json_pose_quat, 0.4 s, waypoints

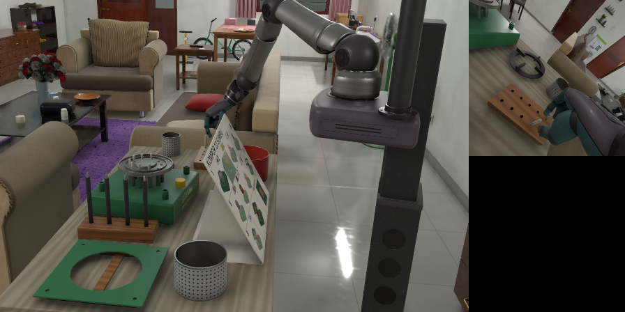R 574 -321 98, 0 1 -100, 94 33 0, 10, tips 15 29 125, 15 65 126, 6 43 74, -10 40 66, -22 39 60. Base. Camera -37 1343 666, 29 -89 -35, -95 -31 3
{"arm": {"position": [0.574, -0.321, 0.098], "rotation": [0.003, -0.579, -0.815, -0.004], "gripper": 0.010, "thumb": [0.015, 0.029, 0.125], "index": [0.015, 0.065, 0.126], "middle": [0.006, 0.043, 0.074], "ring": [-0.010, 0.040, 0.066], "little": [-0.022, 0.039, 0.060]}, "base": [0.000, 0.000, 0.000]}

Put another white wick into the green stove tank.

{"arm": {"position": [0.574, -0.316, 0.082], "rotation": [0.000, -0.579, -0.815, 0.003], "gripper": 0.000, "thumb": [0.015, 0.039, 0.125], "index": [0.016, 0.054, 0.126], "middle": [0.006, 0.044, 0.074], "ring": [-0.010, 0.040, 0.065], "little": [-0.021, 0.039, 0.059]}}
